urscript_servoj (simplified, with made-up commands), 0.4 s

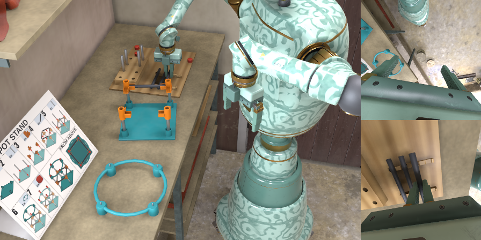R joints 59 90 -93 117 -127 68 138, 282 -447 58, -1 0 -100, -83 56 1, 11. L joints 147 60 -120 131 154 -107 111, 313 253 379, 0 0 -100, -23 97 0, 110. Torso joints 416. Base. Camera 807 1109 1228, -26 -71 -66, -93 37 -4
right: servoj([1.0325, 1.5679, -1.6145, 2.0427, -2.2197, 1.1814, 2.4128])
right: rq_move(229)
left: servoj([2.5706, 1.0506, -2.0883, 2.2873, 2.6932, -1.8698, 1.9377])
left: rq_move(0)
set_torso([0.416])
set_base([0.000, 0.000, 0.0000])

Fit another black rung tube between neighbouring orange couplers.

right: servoj([1.1454, 1.6064, -1.4316, 2.1839, -2.2031, 1.5938, 2.2387])
right: rq_move(255)
left: servoj([2.5696, 1.0502, -2.0883, 2.2863, 2.6925, -1.8695, 1.9368])
